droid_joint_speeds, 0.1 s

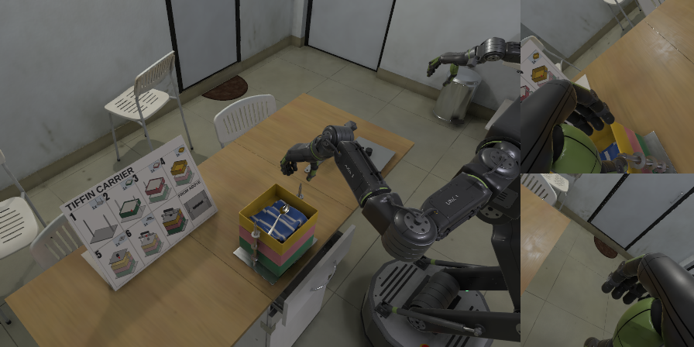R joints 81 96 -75 131 61 -56 45, 422 -371 267, 21 -2 -98, 98 0 21, 55, tips 15 12 124, 21 81 126, 4 82 125, -13 82 121, -28 84 110. L joints 100 86 -93 112 75 -65 33, 456 415 252, -1 0 -100, -100 -5 1, 40, tips 15 -19 124, 21 -74 125, 4 -75 125, -12 -74 121, -27 -77 109. Torso joints 399. Base. Camera -43 1105 1058, 50 -52 -69, -71 -71 1

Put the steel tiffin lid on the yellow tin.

[0.00, 0.00, 0.00, 0.00, 0.00, 0.00, 0.00, 0.43, 0.000, 0.000, 0.000, 0.000, 0.000, 0.000, 0.000, 0.000, 0.000, 0.000, 0.000, 0.000, 0.000, 0.000, 0.000, -0.22, -0.40, -0.03, 0.39, -0.53, -0.09, 0.95, 0.58, 0.000, 0.000, 0.000, 0.000, 0.000, 0.000, 0.000, 0.000, 0.000, 0.000, 0.000, 0.000, 0.000, 0.000, 0.000, 0.000, 0.000, 0.000, 0.00]
